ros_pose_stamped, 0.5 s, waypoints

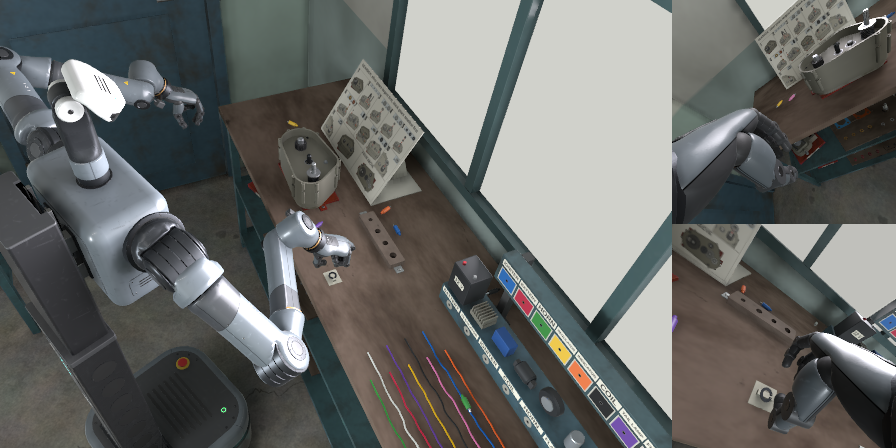R 503 -244 67, 2 -1 -100, 88 -48 2, 24, tips 17 18 107, 26 74 109, 6 44 75, -13 40 66. L 499 399 173, 1 -1 -100, -98 17 -1, 22, tips 17 -27 124, 25 -66 124, 6 -66 125, -13 -40 66. Base. Camera -209 -885 1303, 49 45 -75, 71 -70 5
right_pose: {position: {x: 0.5026, y: -0.2442, z: 0.0673}, orientation: {x: 0.860, y: 0.510, z: 0.008, w: 0.009}}
right_gripper: {position: 0.0243}
right_thumb: {thumb_x: 0.0173, thumb_y: 0.0183, thumb_z: 0.1074}
right_index: {index_x: 0.0265, index_y: 0.0744, index_z: 0.1092}
right_middle: {middle_x: 0.0056, middle_y: 0.0437, middle_z: 0.0749}
right_ring: {ring_x: -0.0131, ring_y: 0.0402, ring_z: 0.0660}
left_pose: {position: {x: 0.4992, y: 0.3995, z: 0.1734}, orientation: {x: 0.643, y: -0.766, z: 0.005, w: 0.001}}
left_gripper: {position: 0.0224}
left_thumb: {thumb_x: 0.0166, thumb_y: -0.0273, thumb_z: 0.1240}
left_index: {index_x: 0.0253, index_y: -0.0664, index_z: 0.1242}
left_middle: {middle_x: 0.0056, middle_y: -0.0659, middle_z: 0.1248}
left_ring: {ring_x: -0.0131, ring_y: -0.0405, ring_z: 0.0664}
base: {forward: 0.0000, left: 0.0000, turn_left: 0.000}

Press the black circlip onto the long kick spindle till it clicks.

right_pose: {position: {x: 0.4978, y: -0.2519, z: 0.0622}, orientation: {x: 0.867, y: 0.499, z: 0.003, w: 0.010}}
right_gripper: {position: 0.0251}
right_thumb: {thumb_x: 0.0174, thumb_y: 0.0171, thumb_z: 0.1071}
right_index: {index_x: 0.0264, index_y: 0.0752, index_z: 0.1094}
right_middle: {middle_x: 0.0056, middle_y: 0.0438, middle_z: 0.0745}
right_ring: {ring_x: -0.0131, ring_y: 0.0402, ring_z: 0.0662}
left_pose: {position: {x: 0.4994, y: 0.3998, z: 0.1732}, orientation: {x: 0.643, y: -0.766, z: 0.005, w: 0.000}}
left_gripper: {position: 0.0228}
left_thumb: {thumb_x: 0.0172, thumb_y: -0.0267, thumb_z: 0.1234}
left_index: {index_x: 0.0256, index_y: -0.0667, index_z: 0.1239}
left_middle: {middle_x: 0.0056, middle_y: -0.0658, middle_z: 0.1244}
left_ring: {ring_x: -0.0133, ring_y: -0.0404, ring_z: 0.0658}
base: {forward: 0.0001, left: 0.0000, turn_left: 0.000}
